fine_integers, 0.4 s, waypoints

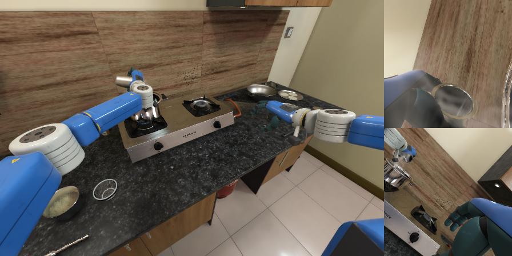R 562 -342 1084, 52 16 -84, 80 24 55, 58, tips 15 10 124, 21 83 125, 4 83 125. L 884 181 1139, 64 64 -43, -69 22 -69, 53, tips 16 -12 124, 21 -79 125, 4 -81 125. Base. Head -9 38. Camera 139 -15 1419, 77 -12 -62, -15 -99 0
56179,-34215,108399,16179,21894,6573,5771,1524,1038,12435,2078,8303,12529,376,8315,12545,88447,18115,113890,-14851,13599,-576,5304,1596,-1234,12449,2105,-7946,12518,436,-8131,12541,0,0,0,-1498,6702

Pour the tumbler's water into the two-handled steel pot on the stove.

56192,-34183,108409,16173,21895,6561,5801,1510,988,12481,2074,8308,12526,412,8291,12466,88436,18014,113980,-14613,13508,-444,3815,1599,-2744,12225,2092,-7054,12438,424,-7516,12455,-1,-20,-1,-1513,6708
